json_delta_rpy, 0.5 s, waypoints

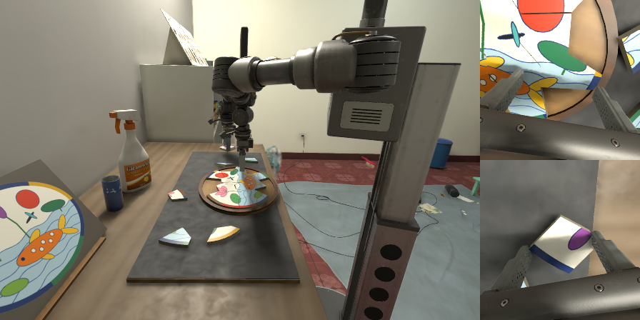R 615 -308 65, 0 0 -100, 50 -86 0, 84. L 454 -71 68, 0 0 -100, 34 -94 0, 97. Camera 153 883 449, 29 -89 -34, -95 -32 2

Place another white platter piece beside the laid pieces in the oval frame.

{"right": {"position": {"x": -24.3, "y": 115.1, "z": 8.2}, "rotation": {"roll": 0.1, "pitch": 0.1, "yaw": -43.6}, "grip": 0.68}, "left": {"position": {"x": 6.8, "y": 145.3, "z": 5.1}, "rotation": {"roll": 0.0, "pitch": -0.2, "yaw": -4.5}, "grip": 0.71}}
